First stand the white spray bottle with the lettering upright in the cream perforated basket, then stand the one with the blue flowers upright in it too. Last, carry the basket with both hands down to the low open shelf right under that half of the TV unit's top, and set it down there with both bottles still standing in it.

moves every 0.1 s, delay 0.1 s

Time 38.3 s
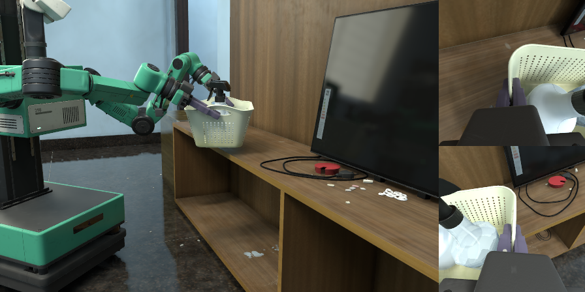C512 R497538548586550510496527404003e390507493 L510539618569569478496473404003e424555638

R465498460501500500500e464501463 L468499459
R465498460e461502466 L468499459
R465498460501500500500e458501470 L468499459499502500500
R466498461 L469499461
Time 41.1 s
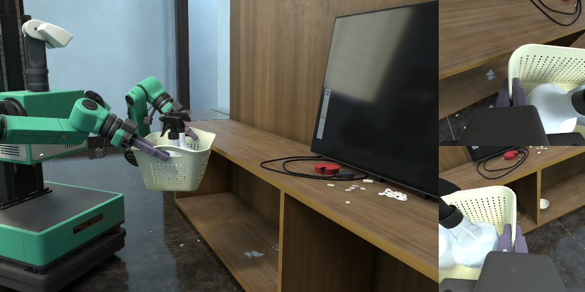C512 R465562509586550507492527404003e351532466 L481563579568569475492473404003e421584627

R499519501e499522500 L500519501e500521499
R500520500e499522500 L500520501e499521500
R500520501e499521500 L500520501e499521500
R499519500e499520500 L500519501e499521500
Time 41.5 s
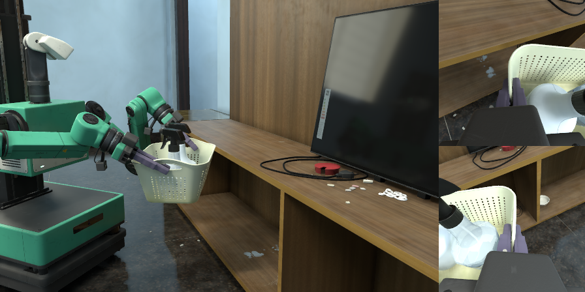C512 R465571509586550507492527404003e351541466 L480572579568569475492473404003e421593627

R499518500e499520500 L500518501e500520499
R499518500e499521500 L500519501e500521499
R500520500e499522500 L500520501e500522500
R500520501e499522500 L500520501e499522500
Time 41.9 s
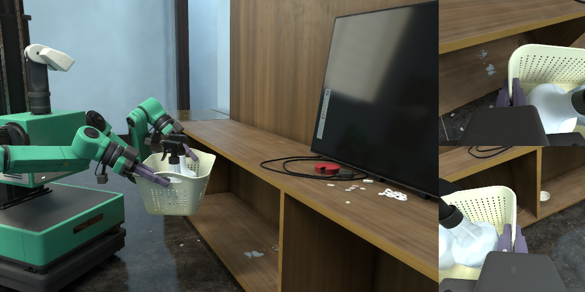C512 R465580509586550507492527404003e351550466 L480581579568569475492473404003e421602627

R499519501e499521500 L500519501e499521500
R499516500e498519500 L499517501e501520499
R499512500e498517500 L499512501e504517497
R500506500e499511500 L500506501e503510497
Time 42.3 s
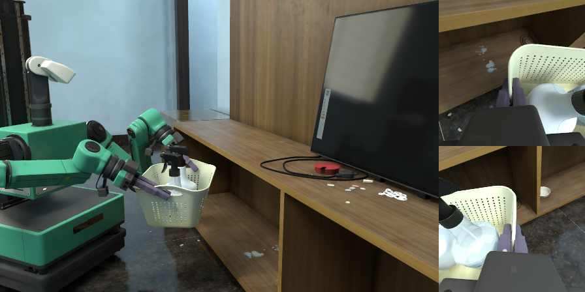C512 R465589509586550507492527404003e351559466 L480590579568569475492473404003e422611627

R500501500
L500499501
hold
hold
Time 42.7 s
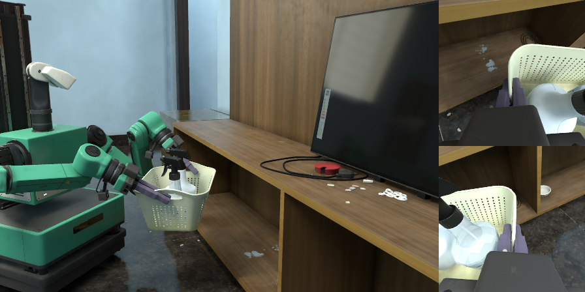C512 R465591509586550507492527404003e350562466 L480591579568569475492473404003e423613626

R503507499 L503508499
R506517498 L507517498
R511528499 L512528499
R516536501 L517535502
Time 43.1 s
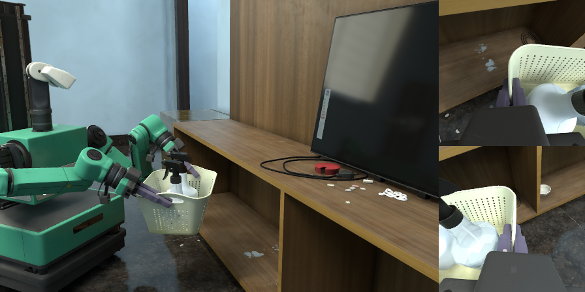C512 R466594509586550507492527404003e352564466 L482595578568569475492473404003e420615627

R522541508 L522540509
R526540516 L526540516
R528536524501498500500e535518516 L526537525499499500500
R529532531501497500500 L525531532499498500500
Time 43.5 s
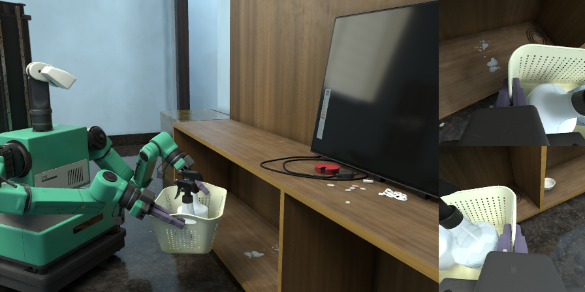C512 R476611512586550507492527404003e362573469 L491612581568569475492473404003e412620634

R530526535501496500500 L525525536500497500500
R530522538501496499500 L525521539500497500500
R529519541501496499500 L524519542
R529517542501496499500e531514536 L524517543500497500500
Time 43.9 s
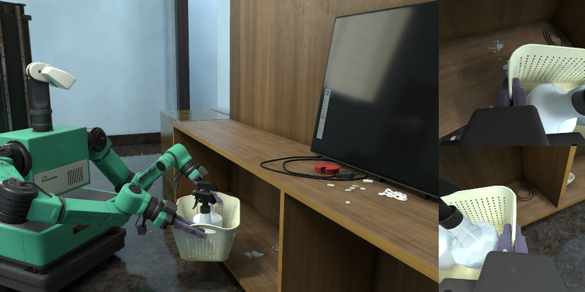C512 R489623526586550509495527404003e378581480 L502624596568569477495473404003e406621641

R529516541501496499500e528511539 L524515542
R528516541501496500500 L524516542499497500500
R526515539 L522515540
R524513536501497499500 L520512536500498500500
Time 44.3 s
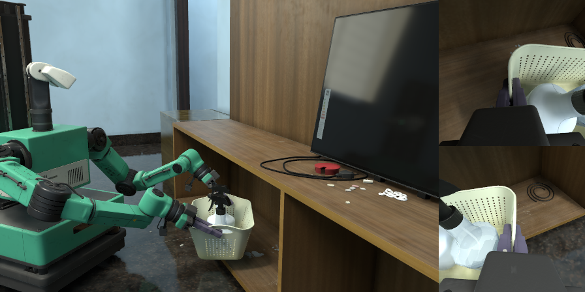C512 R502632544585551512498526404003e391586498 L513633614569569479498473404003e406619645

R519511528502497499500 L516509528500498500500
R514508520 L511508521
R508508514501498499500 L507508514499499500500
R505509508 L504510508
